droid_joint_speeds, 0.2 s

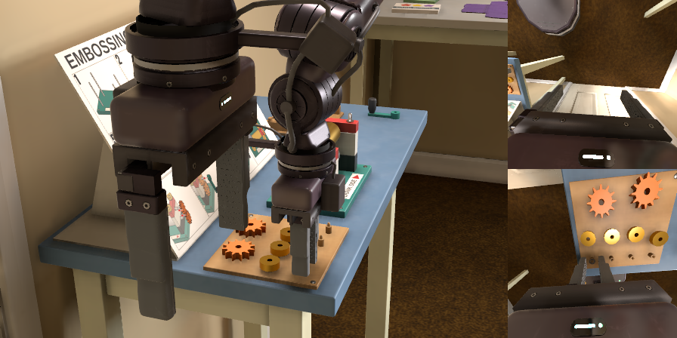R joints 94 -3 -120 76 -61 11 -9, 473 50 26, 0 0 -100, 0 -100 0, 22. L joints -19 125 13 105 -71 29 120, 433 421 242, 0 0 -100, 0 100 0, 110. Torso joints 728. Base. Camera 239 812 484, 34 -86 -39, -93 -35 -2

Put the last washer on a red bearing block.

[0.00, 0.00, 0.00, -0.01, 0.00, 0.01, 0.00, 0.93, 0.00, 0.00, 0.00, 0.00, 0.00, 0.00, 0.00, 0.00, 0.000, 0.000, 0.000, 0.00]
